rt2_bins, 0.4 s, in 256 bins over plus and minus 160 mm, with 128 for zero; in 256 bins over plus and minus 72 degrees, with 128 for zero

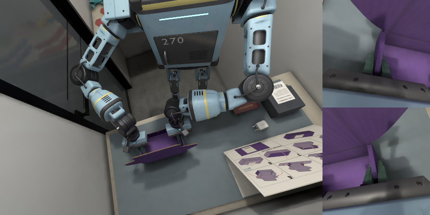R 545 -211 44, 54 19 -82, 32 -95 -1, 9. L 473 -16 33, 51 16 -84, 31 -95 1, 14. Base. Camera 601 33 798, -37 -20 -91, -7 98 -19

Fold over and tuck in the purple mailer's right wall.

0 128 127 114 128 128 127 240 128 128 128 128 128 128 223 128 128 128
